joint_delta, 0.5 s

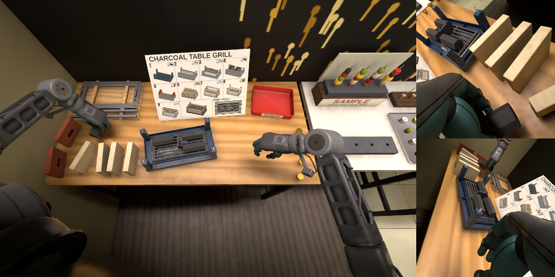R joints 47 20 -57 79 79 -72 -59, 515 3 163, 2 2 -100, -17 99 1, 20, tips 15 29 124, 24 65 125, 6 64 125, -10 40 66. L joints -44 58 32 84 88 -73 -95, 245 643 87, -12 29 -95, -37 87 32, 29, tips 14 -23 125, 24 -66 126, 7 -68 125, -10 -42 56. Torso joints 724. Base. Head 35 66. Camera 208 34 824, 33 23 -91, 58 -81 0

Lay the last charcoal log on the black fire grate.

R500501500501500500501499t500500500i500500500m499500500r500500500 L512569477657505441517485t501486497i499509498m500505498r500500500 B500500500
